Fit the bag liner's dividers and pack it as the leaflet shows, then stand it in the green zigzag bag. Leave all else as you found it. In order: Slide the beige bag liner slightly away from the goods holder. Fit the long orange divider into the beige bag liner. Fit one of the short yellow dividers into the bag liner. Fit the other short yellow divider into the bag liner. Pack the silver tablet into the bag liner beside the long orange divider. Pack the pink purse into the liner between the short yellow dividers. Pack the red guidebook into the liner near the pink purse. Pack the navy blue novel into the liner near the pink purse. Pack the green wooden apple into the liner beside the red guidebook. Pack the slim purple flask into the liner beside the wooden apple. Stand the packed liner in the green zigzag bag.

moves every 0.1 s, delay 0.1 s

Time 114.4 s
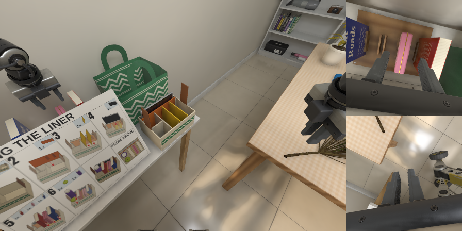C550 R586583299517598499495500400014e629538250 L388600348480596519570500572052e379529271 E500550

L500500500
L500502500500500500492
L500512500
L500523501500499500500
L499530501e504506507
L499531500e504507508
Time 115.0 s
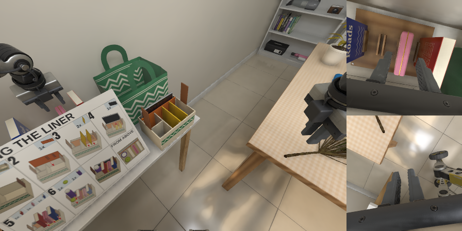C550 R586583299517598499495500400014e629538250 L388607348480596519569500572044e380531273 E500550

L500527500e504507506
L500521500
L500512500
hold
hold
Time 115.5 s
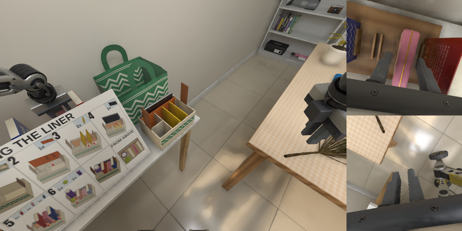C550 R586583299517598499495500400014e629538250 L388618348480596519569500572044e382534275 E500550

L500499500500500500460
L500499500500500500460
L500500500500500500464
hold
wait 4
L500486500
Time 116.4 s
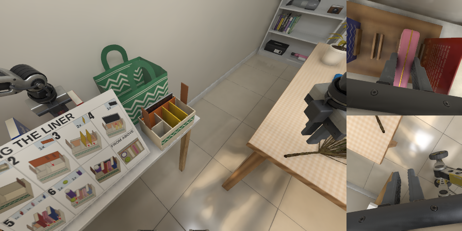C550 R586583299517598499495500400014e629538250 L388618348480596519569500572026e382534275 E500550

L500471500
L500458500
L501453500
L500449500
L500447500
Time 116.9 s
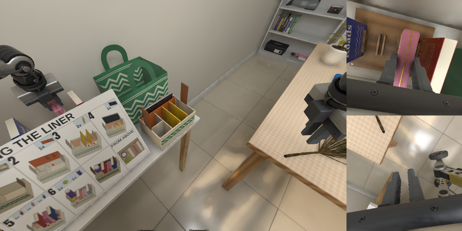C550 R586583299517598499495500400014e629538250 L388599348480596519569500572026e379528270 E500550

L503446500e499482494
L506446499
L514448499
L521452497
L529457496
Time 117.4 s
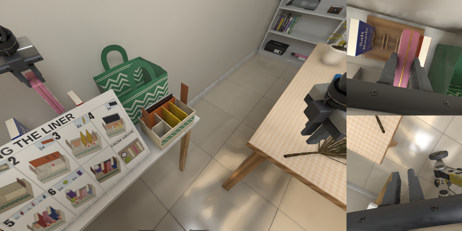C550 R586583299517598499495500400014e629538250 L392571348480596519569500572026e380520269 E500550

L537462496500501500500
L543468495
L546473495e513483513
L548478495e517481516
L550481496e519482518
